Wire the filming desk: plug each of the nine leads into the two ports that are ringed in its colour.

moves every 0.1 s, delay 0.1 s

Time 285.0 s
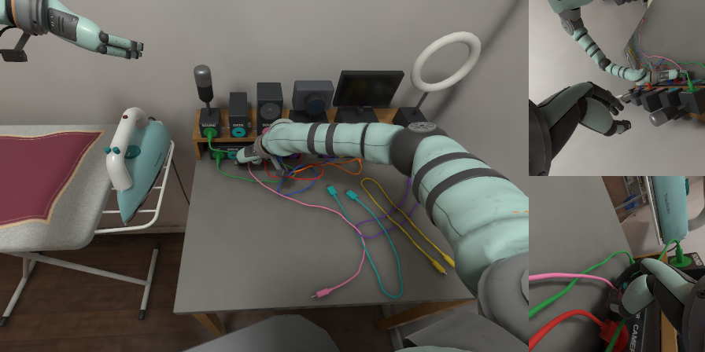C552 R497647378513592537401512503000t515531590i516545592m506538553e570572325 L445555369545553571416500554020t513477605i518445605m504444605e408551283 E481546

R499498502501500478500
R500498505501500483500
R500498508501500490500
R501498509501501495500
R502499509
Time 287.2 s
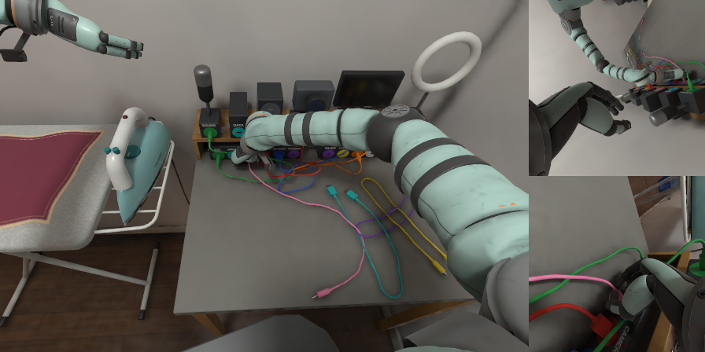C552 R498647379532587538406533504008t515525591i515553592m505537559e560567328 L445555368545553571416500554020t513477605i518445605m504444605e408551282 E481546

hold
hold
hold
R500495497
R501490493
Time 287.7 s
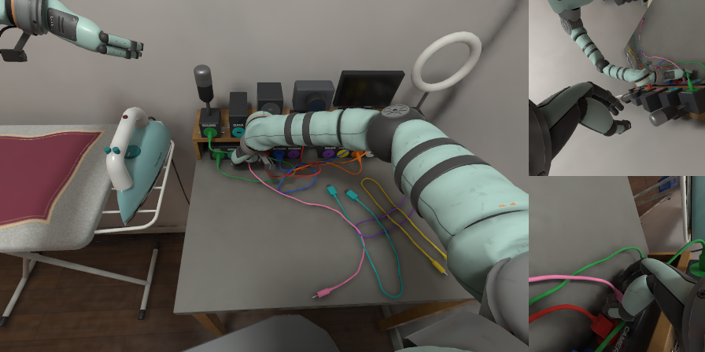C552 R498646379533587538406533504012t514522590i514556592m505537562e560567328 L445555368545553571416500554020t513477605i518445605m504444605e408551282 E481546

R502485486
R503483479t500501500i500499500
R506483469500499501500
R510485460500498502500
R515488454500498503500
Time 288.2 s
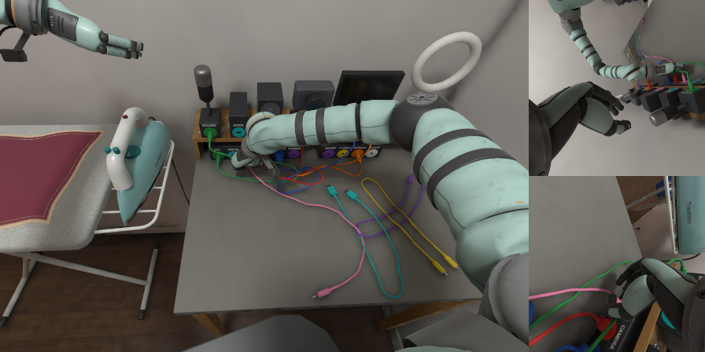C552 R501638363530587539405531503011t514523590i514556592m505537562e571560328 L445555368546553571416500554020t513477605i518445605m504444605e408551282 E481546

R520491453500498505500
R528494457500497506500
R536495463500497508500
R543497470501496509500
R549499475501495510500
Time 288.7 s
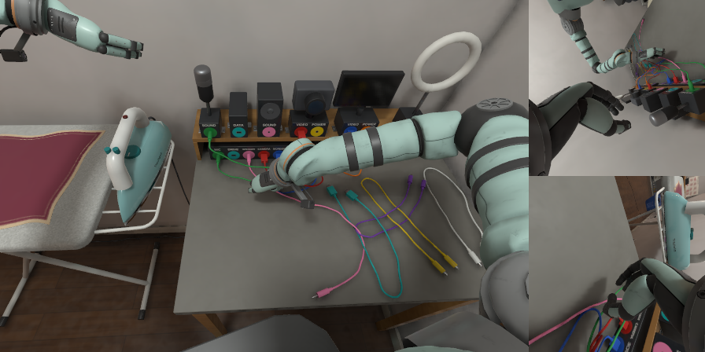C552 R516635345516589542402519498011t514523590i514556592m505537562e597559319 L445555369546553571416500554020t513477605i518445605m504444605e408551282 E481546

R551500477501495511500
R551500478501495511500
R549500481501495510500
R545501486501495509500
R537504498501496507500
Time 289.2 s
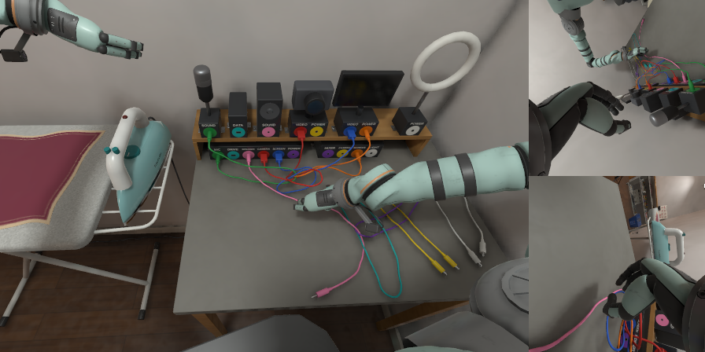C552 R542636335495589545401500489011t514523590i514556592m505537562e620550299 L445555369545553571416500554020t513477605i518445605m504444605e408551283 E481546

R529507511501498505500
R523508522500499503500
R520508528500499502500
R517507529
R515507526500499501500
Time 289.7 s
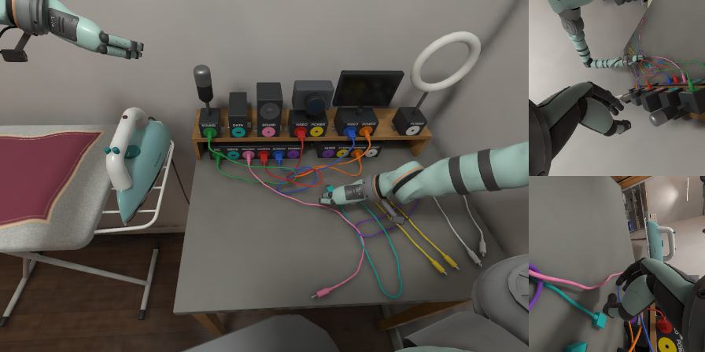C552 R555641346488588546401493486011t514523590i514556592m505537562e618546301 L445556369545554571416500554020t513477605i518445605m504444605e408550282 E481546

R512505519
R508502511
R503500504501500500500
hold
hold
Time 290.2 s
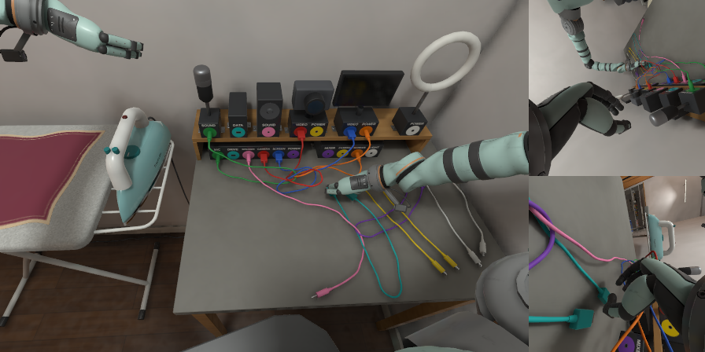C552 R559643353486588546401493485011t514523590i514556592m505537562e616547304 L445555369545554571416500554020t513477605i518445605m504444605e408551282 E481546

hold
hold
hold
R499499499
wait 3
R500503499i500499500
R500508499500499500500t500503499i500497499m500500499
R500511500t499500500i500499500m500500501
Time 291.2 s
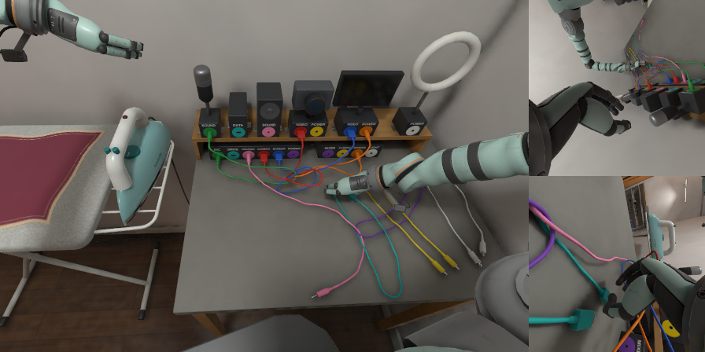C552 R559645353486588546401493484010t514523590i514555592m505537562e615549305 L445555369545554571416500554020t513477605i518445605m504444605e408551283 E481546

R500513500500499500500t500502499i500497499m501500500
R499511499t500501500i500499500m500500501
R500508498i500498499
Rt501503500i501496499m500500498
Rt501500501i500500501m500500501
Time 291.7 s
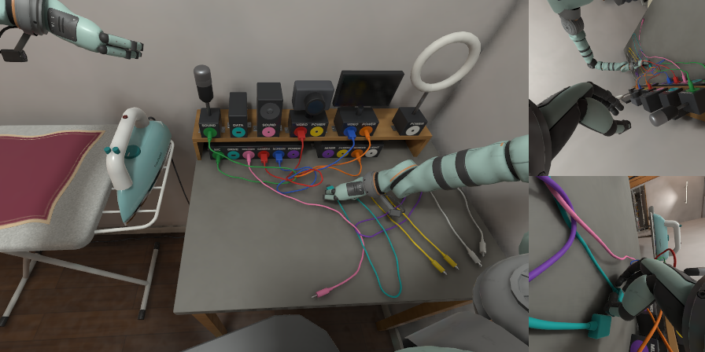C552 R559650353485588545402492483006t513526589i515552591m505537562e614553306 L445555369545553571416500554020t513477605i518445605m504444605e408551283 E481546

Rm500500501
Rt502499502i499503501
Rt502501502i500499501
Rt501503501i500496501
Rt501504501
Ri501495500
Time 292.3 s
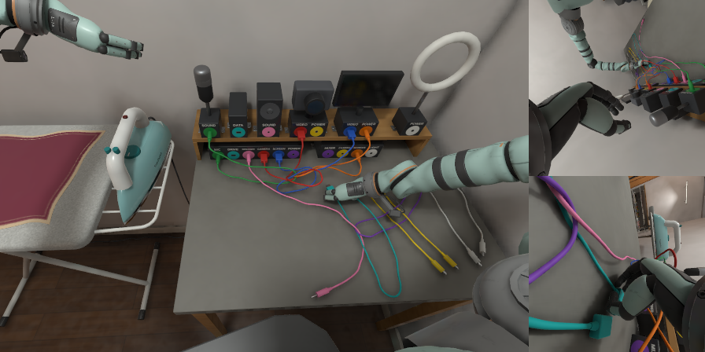C552 R559650353485588545402492483002t514529590i515550592m505537563e614553306 L445555369545553571416500554020t513477605i518445605m504444605e408551283 E481546

Rt501503501i501495500
Ri501495500
Rt500503500i500495500
Rt501499499i500499499
Rt501503498i501496498m500500498
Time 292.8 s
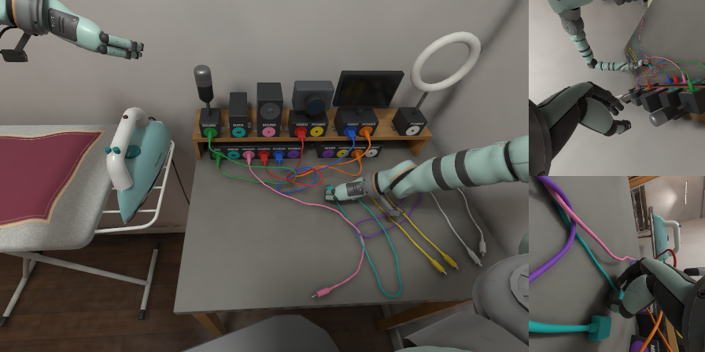C552 R559650353485588545402492483000t514531590i515547592m505537563e614553306 L445555369545553571416500554020t513477605i518445605m504444605e408551283 E481546

Rt501505497i501494497m500500497
hold
R501497499m500500497
R501492499
R500483500t501504499i501496498m500500497
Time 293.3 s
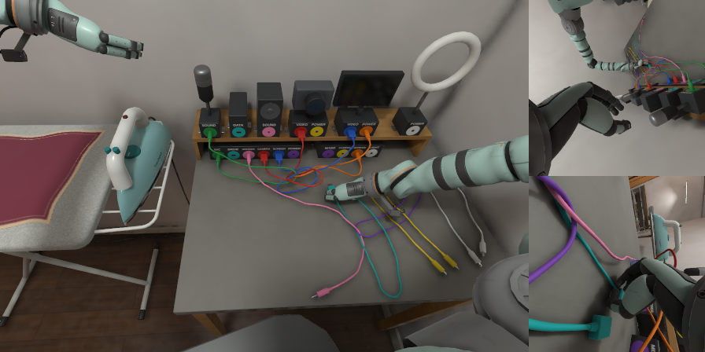C552 R559649353485588545402492483000t514531590i516546591m505537558e614552305 L445555369545554571416500554020t513477605i518445605m504444605e408550282 E481546

R500476499t501502500i501497499
R500477498i500498499m500500497
R499483498m500500499
R499491499i500497499
Rm500500501
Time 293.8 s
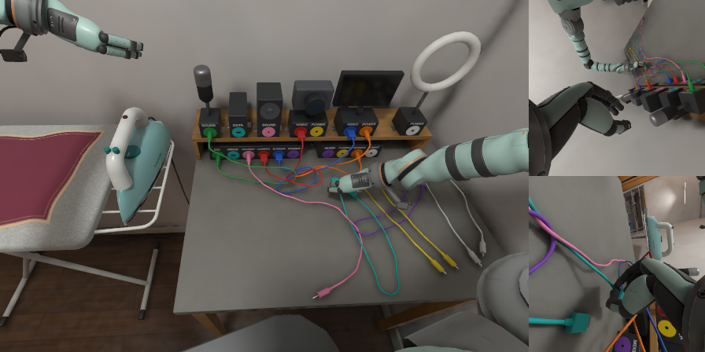C552 R559640353485588545402492483000t515531590i516546592m505537556e616545304 L445555369545553571416500554020t513477605i518445605m504444605e408551283 E481546

R500498499
hold
hold
hold
R494498493
R488498486
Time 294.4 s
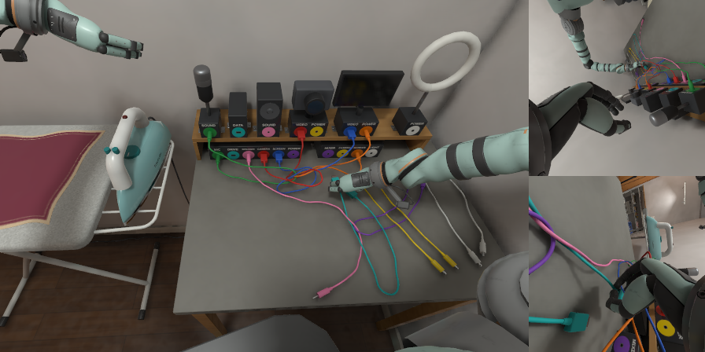C552 R559640353485588545402492483000t515531591i516546592m505537556e616545303 L445555369545554571416500554020t513477605i518445605m504444605e408551282 E481546

R479498476
R471499466
R466499460
R465498459
R463498465
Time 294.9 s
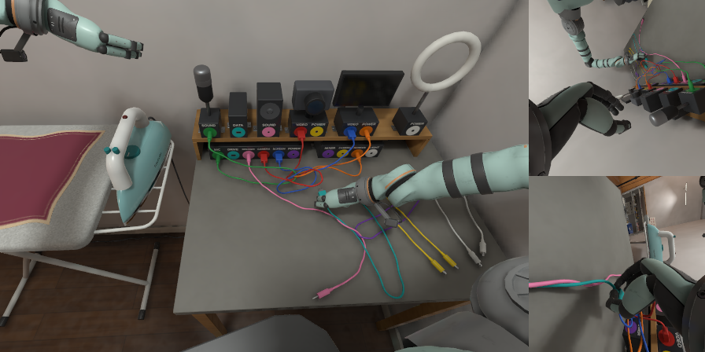C552 R545640337486588545402493483000t515531591i516546592m505537556e621553297 L445555369545554571416500554020t513477605i518445605m504444605e408551282 E481546

R462498475499501500500
R459498493498502500500
R456497511497503500500
R454497522497504499500
R453497526497504499500t501504498i501496498
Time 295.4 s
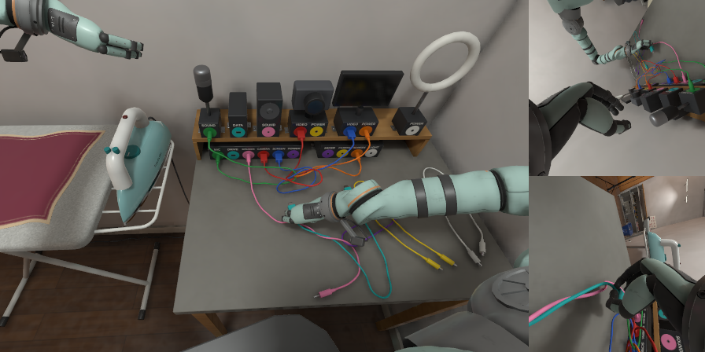C552 R522640333488590543401493487000t515531591i516546592m505537556e611568305 L445555369545554571416500554020t513477605i518445605m504444605e408550283 E481546

R453497528497504499500m500500499
R454497528496504499500t501505497i501495497m500501498
R454496528496504499500
R456496528497504499500t501506498i501494497m500501498
R461498529498504499500t501506498
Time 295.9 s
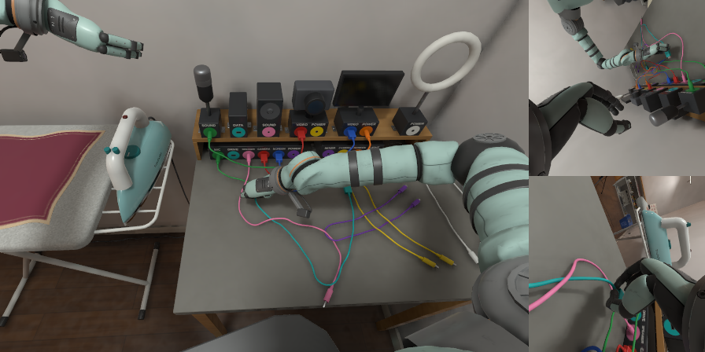C552 R497640348493593536400495495000t515531590i516545592m505538555e587571321 L445555369545554571416500554020t513477605i518445605m504444605e408551282 E481546

R468499531498503499500
R479501532m500500499
R489503532500501500500
R496504528e476493506
R499505523
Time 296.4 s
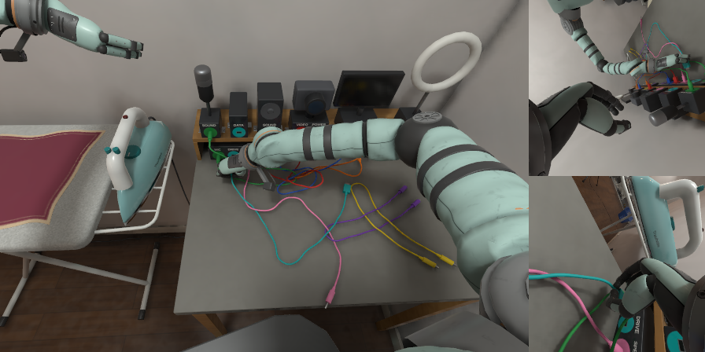C552 R485641366496594533400496499000t515531591i516545592m505538553e569567327 L445555369545553571416500554020t513477605i518445605m504444605e408551282 E481546

R501506517
R502507512
R502506508
R501503504
R501500501i501495497
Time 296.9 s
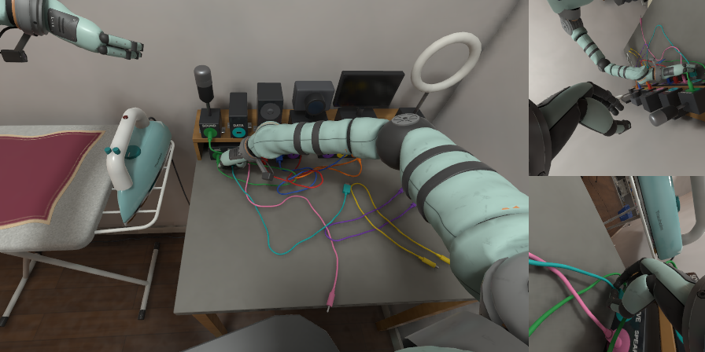C552 R485646374496594534400496499000t515531591i516545592m505538553e565571326 L445556369545553571416500554020t513477605i518445605m504444605e408551282 E481546

Rt500503499i500496498
Ri500497498m500499502
Rm500499503
hold
Rm500500502
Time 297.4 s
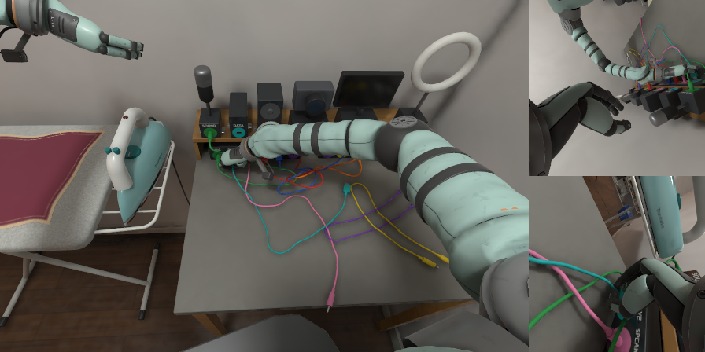C552 R485646374496594534400496499000t514531591i516546592m505537556e565571326 L445556369545553571416500554020t513477605i518445605m504444605e408551282 E481546

R501498498
hold
R501498498
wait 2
R500499501501502502500
R500499503502504505500
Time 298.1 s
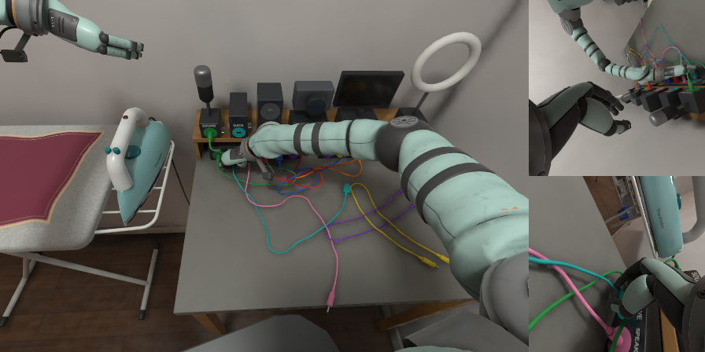C552 R485646375494594535400494501000t514531591i516546592m505537556e565572326 L445556369545553571416500554020t513477605i518445605m504444605e408551282 E481546

R501499504
R501500505501502502500
R500500504
R500499503i501496498
Rt500504498i501495498
